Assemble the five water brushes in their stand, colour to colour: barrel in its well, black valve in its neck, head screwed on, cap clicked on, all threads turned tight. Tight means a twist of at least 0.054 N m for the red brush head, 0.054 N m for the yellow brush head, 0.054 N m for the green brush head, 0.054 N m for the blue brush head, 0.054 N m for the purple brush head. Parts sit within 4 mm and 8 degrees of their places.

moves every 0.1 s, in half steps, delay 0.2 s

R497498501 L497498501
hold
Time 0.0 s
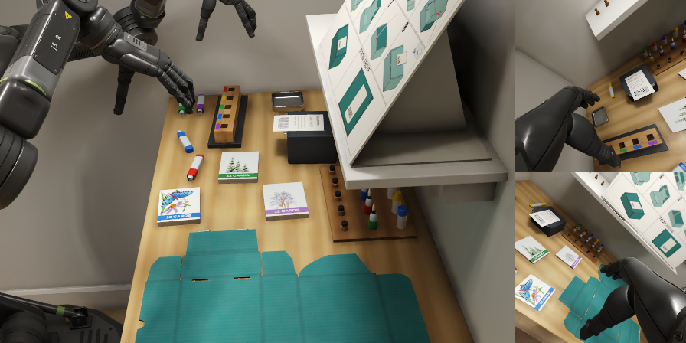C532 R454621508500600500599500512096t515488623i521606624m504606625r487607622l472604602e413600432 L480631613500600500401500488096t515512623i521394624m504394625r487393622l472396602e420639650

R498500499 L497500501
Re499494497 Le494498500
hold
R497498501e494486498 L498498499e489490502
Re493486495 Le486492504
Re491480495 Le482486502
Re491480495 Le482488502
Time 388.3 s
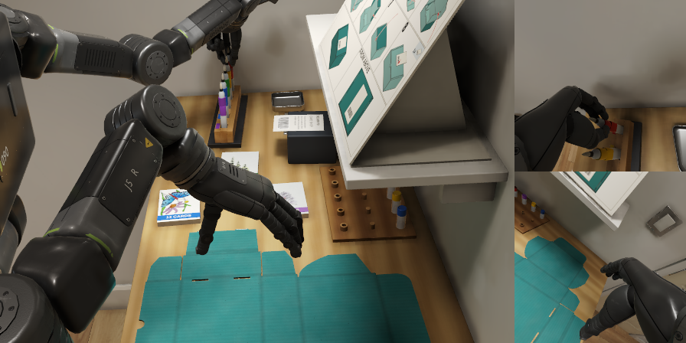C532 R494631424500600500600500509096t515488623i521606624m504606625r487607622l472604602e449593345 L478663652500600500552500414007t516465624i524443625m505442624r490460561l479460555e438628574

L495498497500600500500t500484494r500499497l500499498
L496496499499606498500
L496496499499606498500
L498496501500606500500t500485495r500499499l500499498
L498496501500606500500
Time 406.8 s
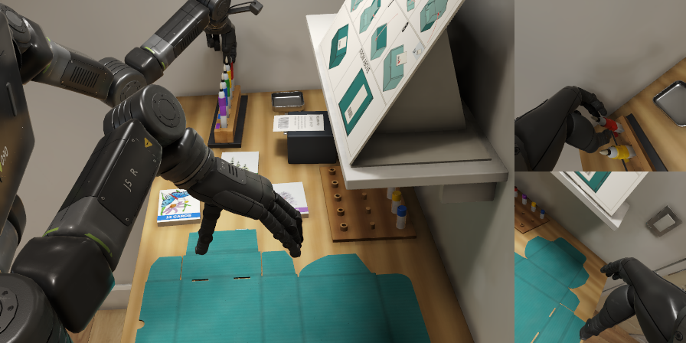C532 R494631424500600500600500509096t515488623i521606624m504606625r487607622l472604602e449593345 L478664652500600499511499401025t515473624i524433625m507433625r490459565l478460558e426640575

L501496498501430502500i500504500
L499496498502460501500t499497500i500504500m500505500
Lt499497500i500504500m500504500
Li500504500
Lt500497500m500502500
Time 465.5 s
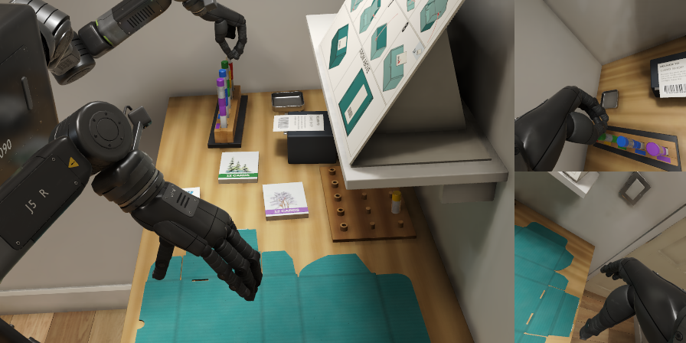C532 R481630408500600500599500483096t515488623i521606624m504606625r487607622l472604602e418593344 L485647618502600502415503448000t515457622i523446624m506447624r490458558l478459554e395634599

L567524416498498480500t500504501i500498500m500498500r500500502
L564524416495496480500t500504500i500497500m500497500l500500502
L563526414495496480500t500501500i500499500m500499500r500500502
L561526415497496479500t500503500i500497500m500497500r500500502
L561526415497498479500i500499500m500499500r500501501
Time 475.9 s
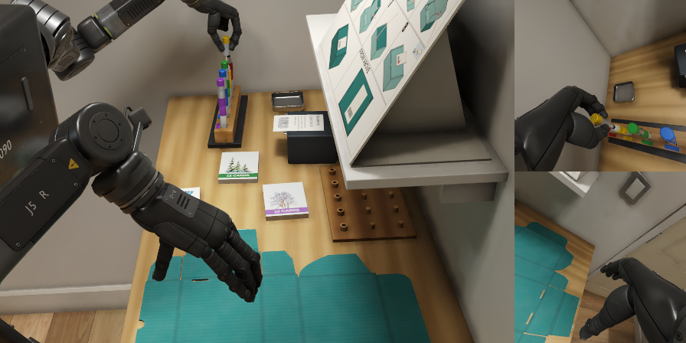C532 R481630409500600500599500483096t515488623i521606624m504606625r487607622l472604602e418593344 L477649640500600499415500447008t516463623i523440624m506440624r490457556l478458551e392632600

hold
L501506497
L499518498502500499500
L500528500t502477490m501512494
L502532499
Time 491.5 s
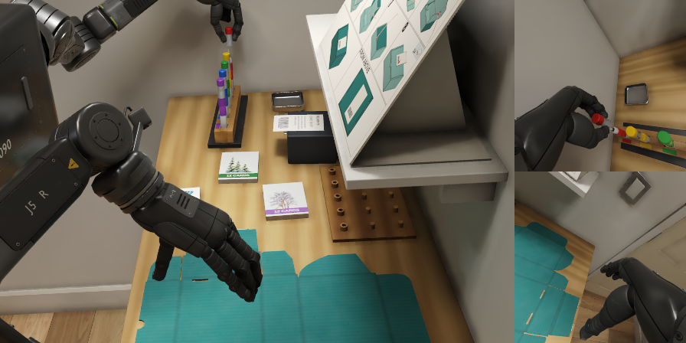C532 R481630409500600500599500483096t515488623i521606624m504606625r487607622l472604602e418593344 L478647652502600499415501447008t515465624i524440625m506444624r490457556l478458551e395628602

hold
Lt502488496i498511496m500503499
Lt502489497i498510497m500502499
Lt502490497i498509497
L502498496t502491497m500501499
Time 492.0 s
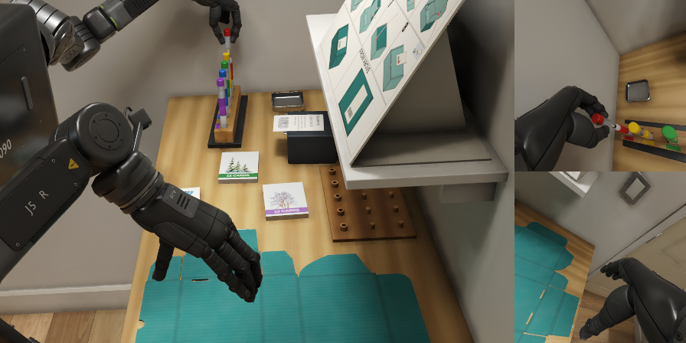C532 R481630409500600500599500483096t515488623i521606624m504606625r487607622l472604602e418593344 L477649653500600500415500447008t515465624i524440625m506444625r490457556l478458551e395628602

L503498494t502492498i498508498
Lm500501500
L502496496i499508497
hold
Lt501493498i499506498m501500500
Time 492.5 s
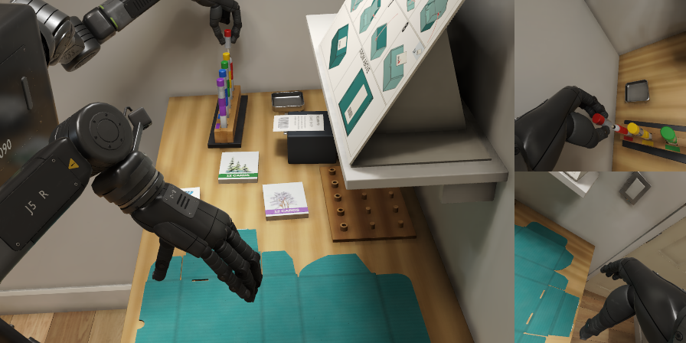C532 R481630409500600500599500483096t515488623i521606624m504606625r487607622l472604602e418593344 L478649652500600500415500447009t515466624i523440626m506443624r490457556l478458551e395628602

Lt501494498l500500501
L500506500r500500501
L500518500t501495498i499506498
L500530500t501494498m499501499r500501501l501501501
L500534500t502492498i499507498e491506496
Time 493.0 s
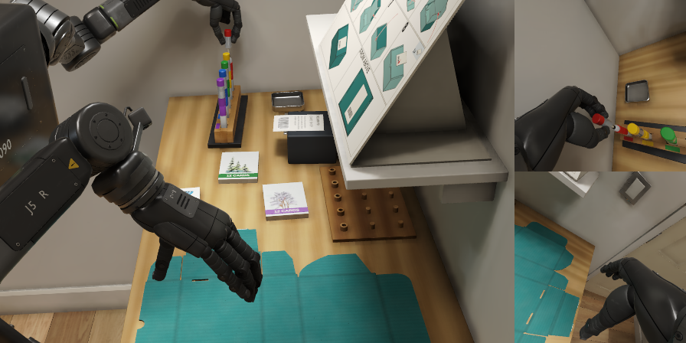C532 R481630409500600500599500483096t515488623i521606624m504606625r487607622l472604602e418593344 L478649653500600500415500447009t515466624i524440626m507443625r490457556l478458551e395628602

L500530500t502489497i498508497m500502499l501500500
L501522497t502486496i498509497m500504499r500499499
L502516496t502487496i498510497l500499499
L502514496t502489497i498509497m500503499
L501510497t501495499i499504499m500501500
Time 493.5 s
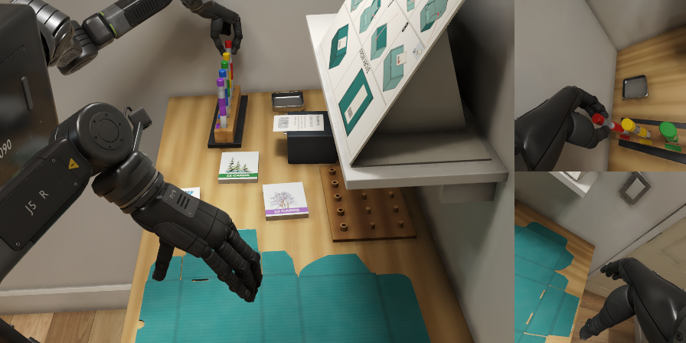C532 R481630409500600500599500483096t515488623i521606624m504606625r487607622l472604602e418593344 L478657653500600500415500447008t515465624i524440626m506443625r490457557l479459552e394631601

Lt500501500i499500500m500499500r500501501l500501501
Lt500501500i500499500m500498500
Lt500502500i500498500m500497500
Lt500502500i500498500m500497500
L502500499t500504500i500496500m500495500
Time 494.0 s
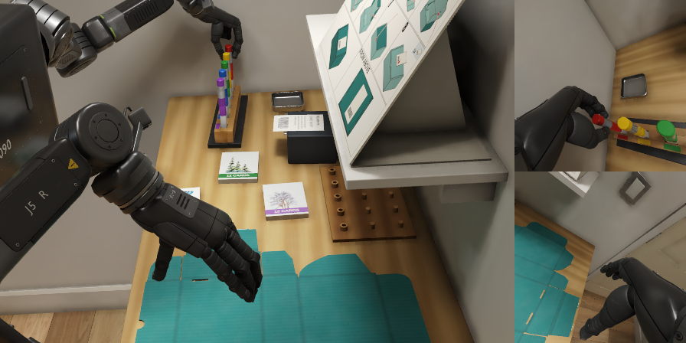C532 R481630409500600500599500483096t515488623i521606624m504606625r487607622l472604602e418593344 L478659653501600500415500447011t515467624i524439626m506442625r490458557l478459552e393631600

Lt500505500i500495500m500493500r500500502l501501502
Ll501502503
Lr500502506l501501505
hold
Lr500501505l500500503
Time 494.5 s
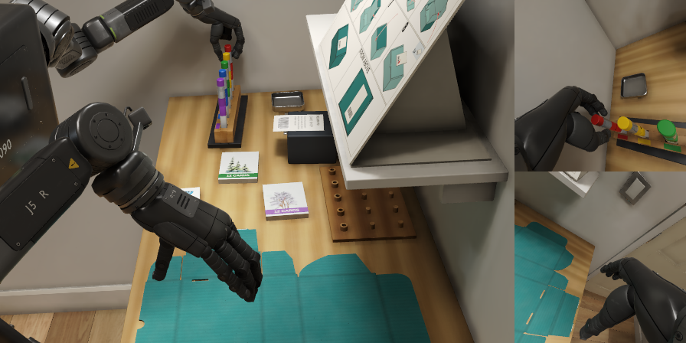C532 R481630409500600500599500483096t515488623i521606624m504606625r487607622l472604602e418593344 L478660653500600500415500447024t515472624i524433626m506434625r490458560l479461554e393631600

Lm500499500r500500502l500500502
Lr500500502l500500502
hold
hold
L501482497
L501466497i500502499
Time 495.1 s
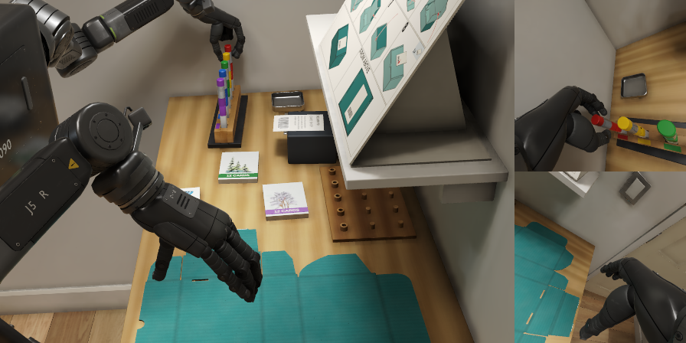C532 R481630409500600500599500483096t515488623i521606624m504606625r487607622l472604602e418593344 L478660653500600500415500447025t515473624i524433626m506433625r490460566l479461559e393631600

L501458497t500499500m500501500
L502462496t500498500i500502500m500502500
L502466496t500496499i499501500m500501500
L502472496t501490498i499505499m500504499r500500498l500500498
L501482497t500498500i500501500m500501500r499500500l501500500
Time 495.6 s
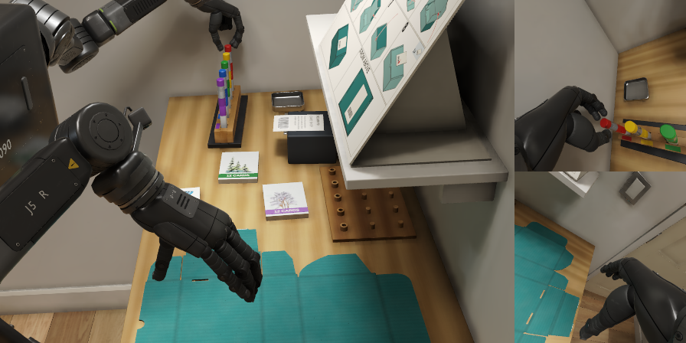C532 R481630409500600500599500483096t515488623i521606624m504606625r487607622l472604602e418593344 L478652653501600500415501447022t515472624i524435625m506434625r490460566l479461559e394629602

Lt501494499i500503499m500503499r500500499l500500499
L501496497t500505501i500498501m500499501r500500501l500500501
Lt500502501i500501501m500501501
Lt500501500i500500501m500500501
Lt501490497i499505498m500505498r500499498l501500499
Lt500500501i500501500m500501500r500500501l501500500
Lt499501501i500502500m500502500r500500501
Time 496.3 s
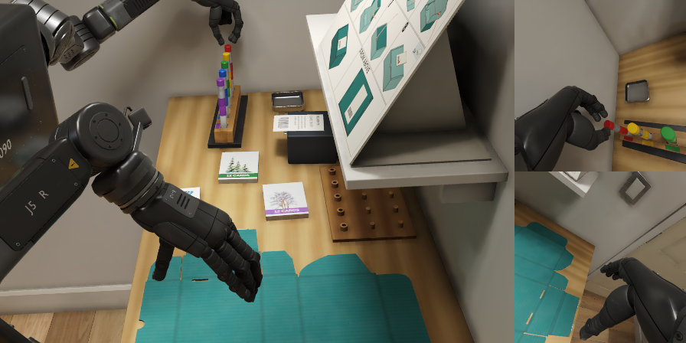C532 R481630409500600500599500483096t515488623i521606624m504606625r487607622l472604602e418593344 L478649652500600500415500447015t516468624i523438626m506437625r490460566l478461559e395628602

Lt499503501i501500501r500500501
Lt501488496i499507498m500507498r500500498l500500499
Lt500498500i500501500m500501500r499500500l500500501
Lt501492498i499504499m500503499r500500498l500500499
Lt499505502i501499501m500500501r500500501l500500501
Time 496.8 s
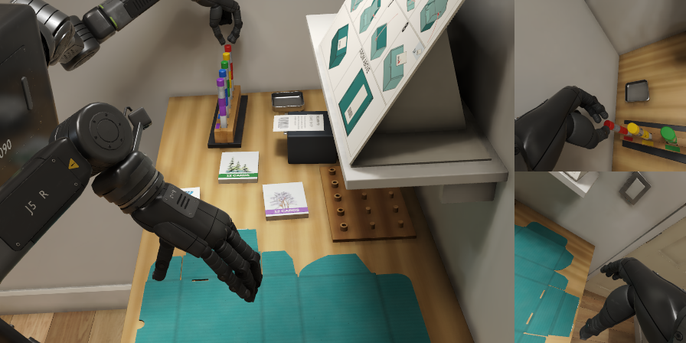C532 R481630409500600500599500483096t515488623i521606624m504606625r487607622l472604602e418593344 L478649652500600500415500447003t516461622i523443625m506442624r490460565l479461559e395628602

Lt500499500i500501500m500501500
Lt501488496i499506498m500507498r500500499l500500499
Lt500499500i500501500m500501500r500500501l500501500
Lt501492497i500504498m500504498r500500498l500500499
Lt499506503i501499501m500498502r500500501l500500501
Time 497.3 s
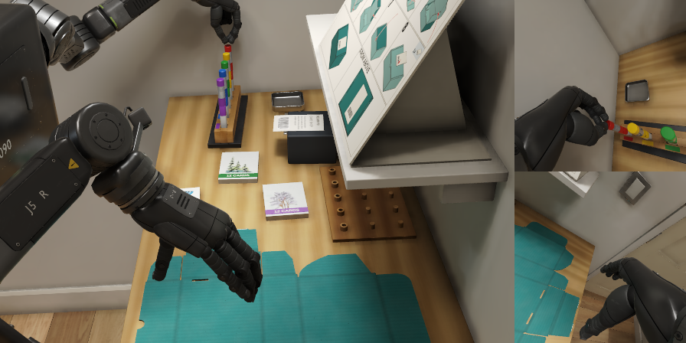C532 R481630409500600500599500483096t515488623i521606624m504606625r487607622l472604602e418593344 L478649652500600500415500447000t516456622i523445624m506446624r490460565l479461559e395628602

L501504497t500502501i500499500m500500501
L499510498t500503501r500499499l501500499
L497516499t500503501i500499501m500499501r500500501l501500500
L497518499
L496524500l500500501
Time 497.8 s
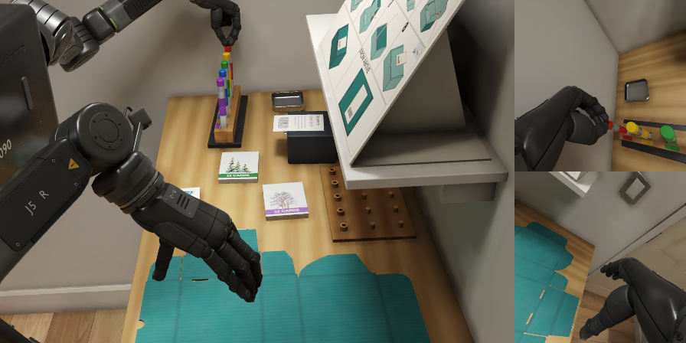C532 R481630409500600500599500483096t515488623i521606624m504606625r487607622l472604602e418593344 L477650653501600500415501447000t515459623i523445624m506446624r490459565l479461559e395628602

L496530500t500503501m500496502
Lm500495503
L496528500m500494503
Lt500504501
Lm501493504
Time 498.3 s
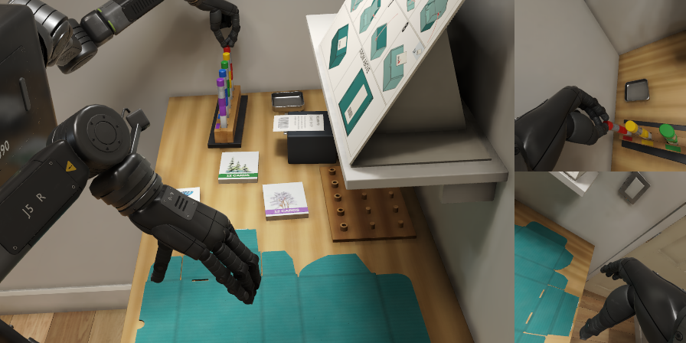C532 R481630408500600500599500483096t515488623i521606624m504606625r487607622l472604602e418593344 L477651652502600501415502448000t515460624i523444626m506447623r490460566l479461559e394629601

L497528502t500505501m501493504
L497520502m501492505
L498504501t500506501i501500499m501491505
L500484500
L503464498t500505502m501491505
L503452494t500501500i500499500m500495502
L500452488t500498500m499502498
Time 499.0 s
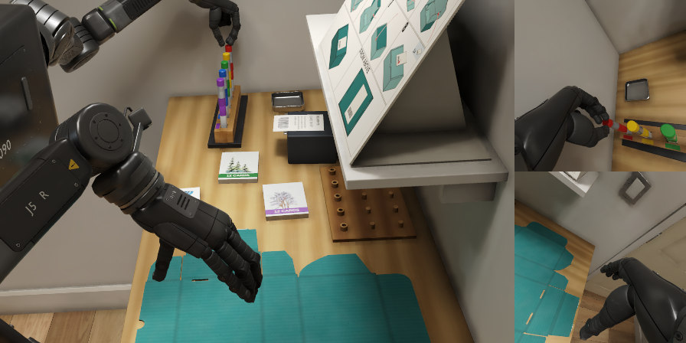C532 R482630409500600500599500483096t515488623i521606624m504606625r487607622l472604602e418593344 L477648653500600500415500447009t515466625i524444625m507439628r490460566l479461559e395628602

L497462483t500500499i499496501m499502497
L493472481
L491480480t500504500i500495501m500497499
L491482480t500504500i500496500
L491480480t500505500i500496500m500496500e489494502
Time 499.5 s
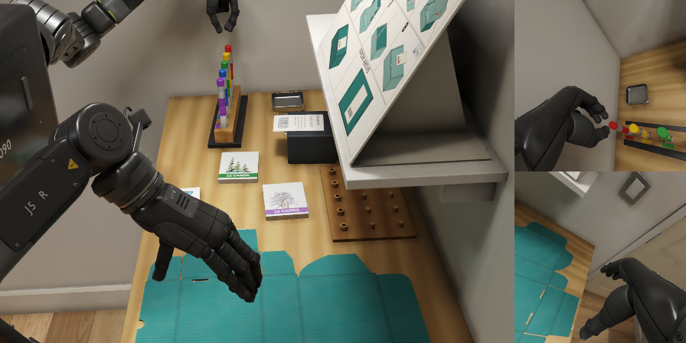C532 R481630408500600500599500483096t515488623i521606624m504606625r487607622l472604602e418593344 L476640650501600500415501447011t515466624i524440626m506440626r490460566l479461559e395626603

L491480477t500504500i500496500m500497500e489494502
L491480477t500504500i500496500m500497500e493500500
L489480478t500504500i500496500m500496500
L489480478t500504500i500496500m500496500
L491480477t500505500i500495500m500495500
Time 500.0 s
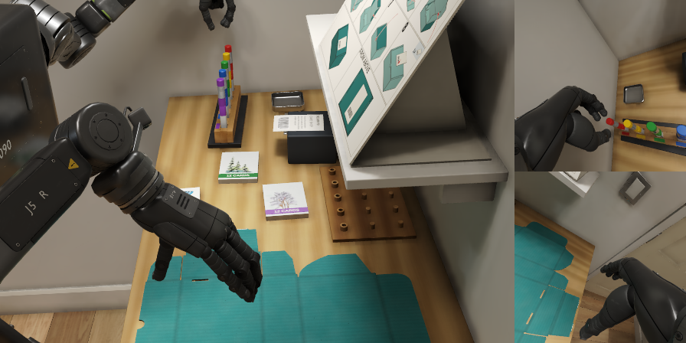C532 R481630409500600500599500483096t515488623i521606624m504606625r487607622l472604602e418593344 L473635645500600500415500447023t515472624i524434626m506434625r490460566l479461559e393626603

L491480477
L489480478t500505500i500495500m500495500
L491480480i500497500
L492480479t500505500i500495500m500495500
L494484482
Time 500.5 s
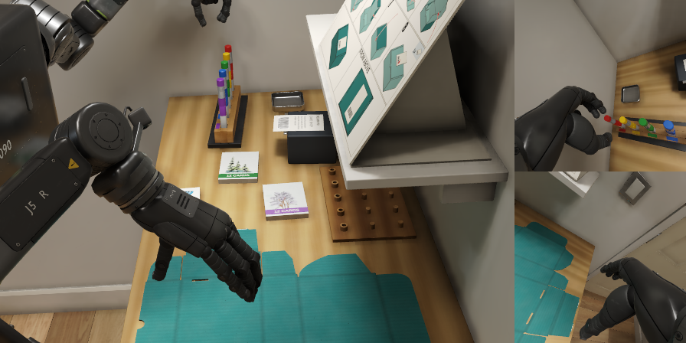C532 R481630409500600500599500483096t515488623i521606624m504606625r487607622l472604602e418593344 L470630639501600500415501447037t515479624i524427626m506427626r490460566l479461559e391627602

hold
hold
hold
hold
hold
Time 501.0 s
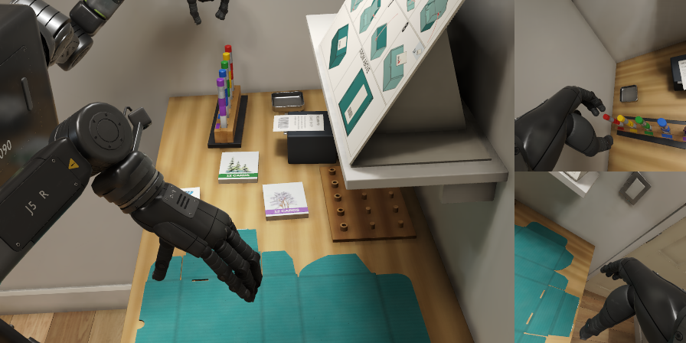C532 R481630409500600500599500483096t515488623i521606624m504606625r487607622l472604602e418593344 L469628637500600500415500447044t514483624i524423626m506423626r490460566l479461559e391627602

hold
hold
L501498497
hold
hold
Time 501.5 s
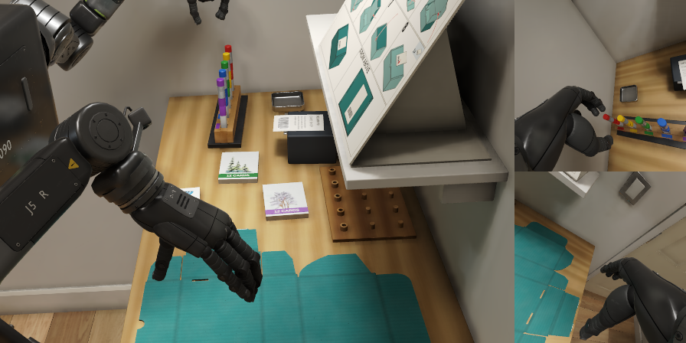C532 R481630409500600500599500483096t515488623i521606624m504606625r487607622l472604602e418593344 L469628637500600500415500447044t514483624i524423626m506423626r490460566l479461559e391627602

done
